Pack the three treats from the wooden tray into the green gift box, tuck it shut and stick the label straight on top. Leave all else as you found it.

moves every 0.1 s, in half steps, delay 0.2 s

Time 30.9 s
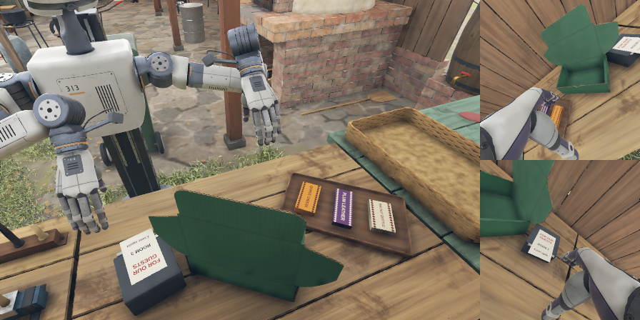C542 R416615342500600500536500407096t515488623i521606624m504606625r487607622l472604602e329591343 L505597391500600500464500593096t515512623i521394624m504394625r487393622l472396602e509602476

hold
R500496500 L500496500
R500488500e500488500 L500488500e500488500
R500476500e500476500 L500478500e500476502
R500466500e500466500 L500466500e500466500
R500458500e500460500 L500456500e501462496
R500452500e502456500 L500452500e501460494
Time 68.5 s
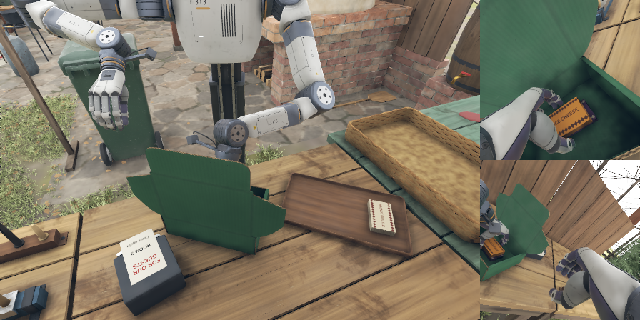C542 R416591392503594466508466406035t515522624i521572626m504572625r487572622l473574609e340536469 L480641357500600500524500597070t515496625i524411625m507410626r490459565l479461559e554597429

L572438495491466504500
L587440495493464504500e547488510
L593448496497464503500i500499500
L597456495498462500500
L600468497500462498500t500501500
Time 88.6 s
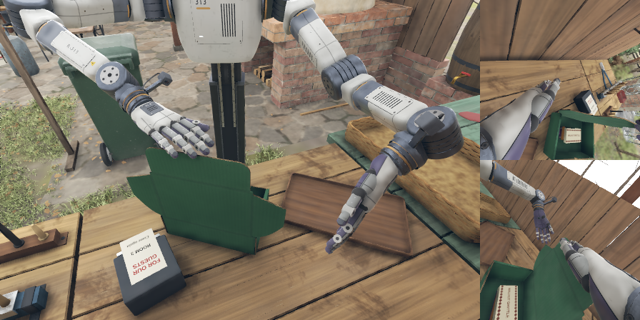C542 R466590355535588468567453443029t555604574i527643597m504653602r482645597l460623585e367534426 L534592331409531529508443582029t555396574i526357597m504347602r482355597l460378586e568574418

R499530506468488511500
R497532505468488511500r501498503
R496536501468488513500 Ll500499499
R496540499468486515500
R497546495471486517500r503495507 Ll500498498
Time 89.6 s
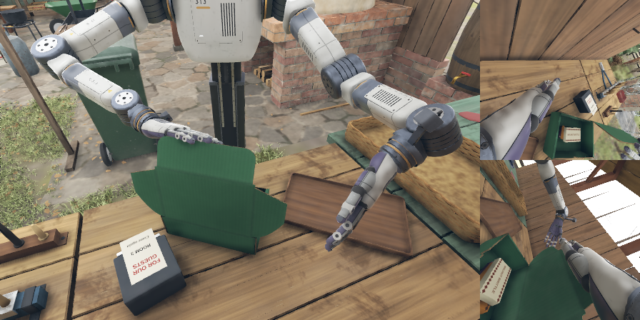C542 R465601356531566431585448488029t555604574i527643597m504653602r480650590l459625582e363565436 L534592332410531529507444582029t556396574i526357597m504347602r482355597l460376584e568574418

R494538473476488522500r498501498l503498503
R494532471474490522500r497503497
R492528465476492522500r498503497
R492524461476492522500l502498502
R490520461476492522500
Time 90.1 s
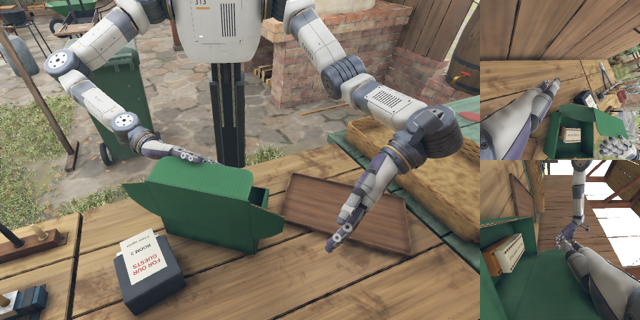C542 R462612349527552419593464508029t555604574i527643597m504653602r483643599l460624584e367574437 L534592331410531529507443582029t556396574i526357597m504347602r482355597l460377585e568574418

R490514463476494520500
R490510463477496517500l502497503
R493510467480498512500
R496508474485500507500
Rl502497503
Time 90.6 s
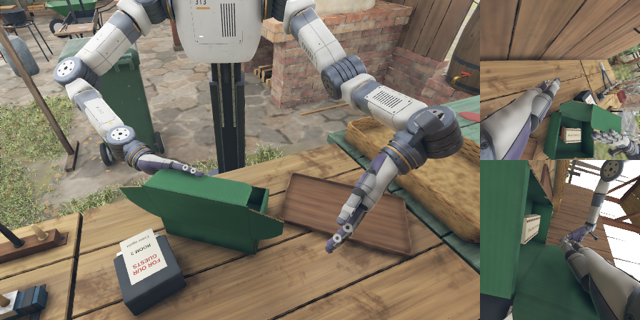C542 R459615339525537411597483520029t555604574i527643597m504653602r483645598l460623585e372579436 L534592331410531529507443582029t556396574i526357597m504347602r482355597l460377585e568574418

Rl502498502
R500504498
hold
R499500513l502499502
R494492538
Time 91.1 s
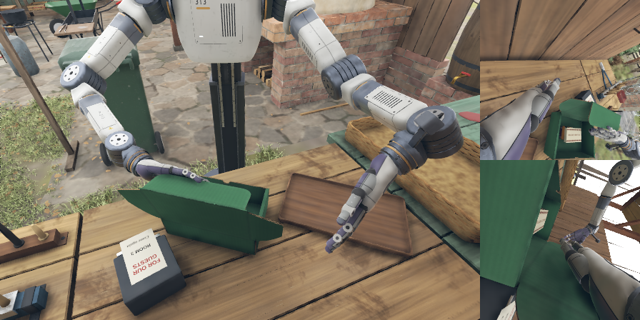C542 R459615336525532408597488522029t555604574i527643597m504653602r483645598l460622586e374582436 L534592331409531529507443582029t556396574i526357597m504347602r482355597l460377585e568574418

R490488557
R488484566
R480484568503500493500
R467482564506502480500l501499501
R462476561516506468500
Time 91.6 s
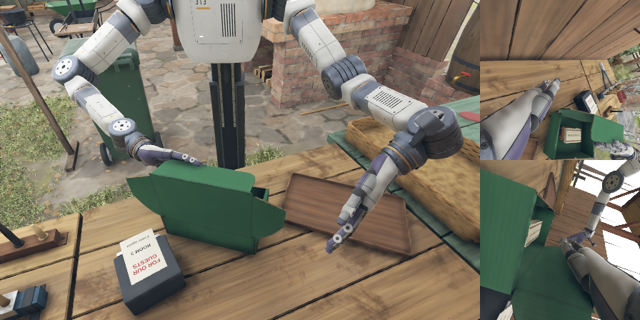C542 R456612349524532408597487521029t555604574i527643597m504653602r483645598l461622587e366580442 L534592331409531529508443582029t556396574i526357597m504347602r482355597l460377585e568574418

R465462557526510458500
R474456542533514454500l499501499
R483460526540518457500l499502498
R488466511542520458500l499502498
R488470503544520460500l499501499
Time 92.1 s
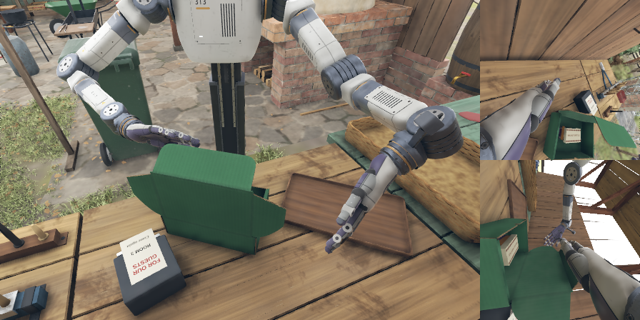C542 R448604364528542414588453506029t555604574i527643597m504653602r483645598l461621587e357584460 L534592331409531529508443582029t556396574i526357597m504347602r482355597l460377585e568574418

R489476498545520462500
R490478494543520462500
R490482490543522462500e497490495
R489484486543522462500
R490486484545522462500
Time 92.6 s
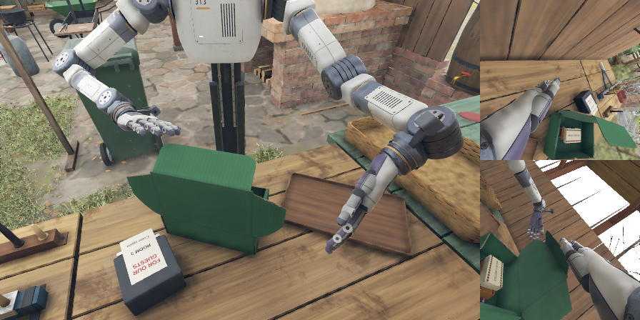C542 R446598364533564430563430466029t555604574i527643597m504653602r483645598l460623585e354581462 L534592331409531529507443582029t556396574i526357597m504347602r482355597l460377585e568574418

R490488484543522464500
R490490484543522464500
R492492481543524462500
R491494479543524462500
R492494481543522462500
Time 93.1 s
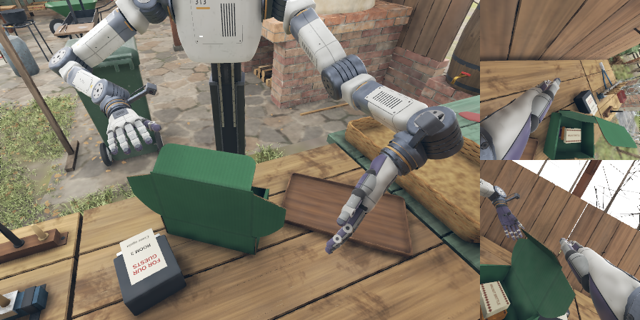C542 R443595361546574451527436428029t555604574i527643597m504653602r483645598l460623585e354578459 L534592331409531529507443582029t556396574i526357597m504347602r482355597l460377585e568574418

R492494481543522462500
R491496479543522462500
R493496477543522460500e508496482 L487500499
R493498479543522460500 L468500495
R493502479543522462500 L451500492
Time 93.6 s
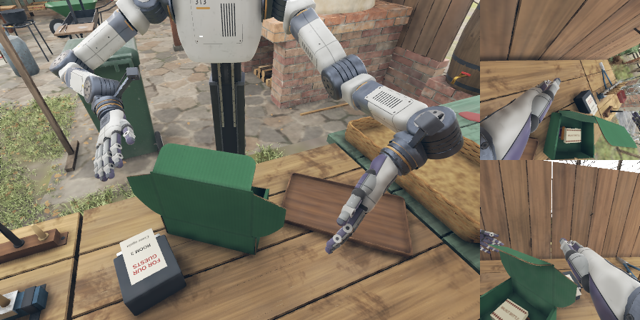C542 R442593356564570469491467406029t555604574i527643597m504653602r483645598l460623585e357579455 L534592331409531529507443582029t556396574i526357597m504347602r482355597l460377585e568574418

R493502479543520462500 L445500491
R496500480543520460500 L445500493
R496500480543520462500 L447500493
R497500478543520462500 L447502493
R497502476543520462500 L447502493
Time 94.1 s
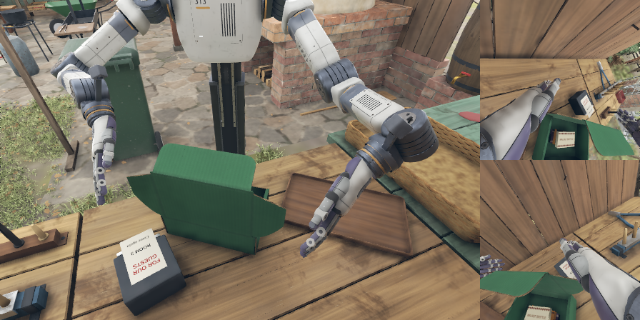C542 R441593351583553480468515406029t555604574i527643597m504653602r483645598l460623585e360579450 L521592329410531530508443582029t556396574i526357597m504347602r482355597l460377585e563576417

R499502478537518465500 L449502493
R500502480531514471500 L456500493
R501500485519510482500 L471500496
R500500492509504494500 L487498499
R502500498502500500500
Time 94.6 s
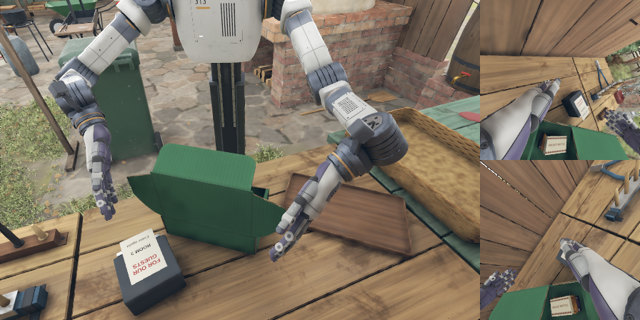C542 R441593345593531481466555424029t555604574i527643597m504653602r483645598l460623585e365582446 L508593327410531530508443582029t556396574i526357597m504347602r482355597l460377585e556577416

hold
hold
R509500502498500500500 L493502506
R522500507 L483502516498500502500
R530500514496500501500 L481500527497500503500
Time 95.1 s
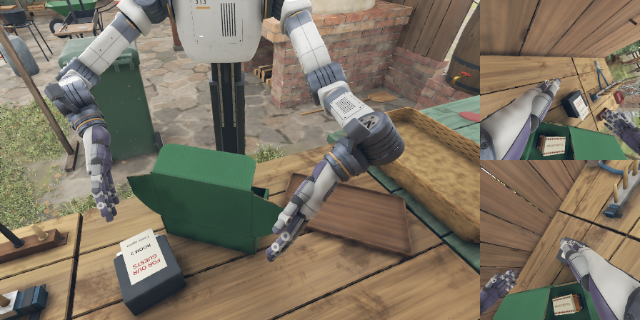C542 R442592345593530480466557425029t555604574i527643597m504653602r483645598l460623585e366582445 L507592327410531529507443582029t556396574i526357597m504347602r482355597l460377585e555577416

R527500523494500501500 L489500533494500501500e520538528
R523502530495500503500e492504512 L495502536494500501500
R519502533497500503500 L500502537494500501500
R517502531497502503500 L500502537496500499500
R517506531497504503500l500500499 L500506537498498498500
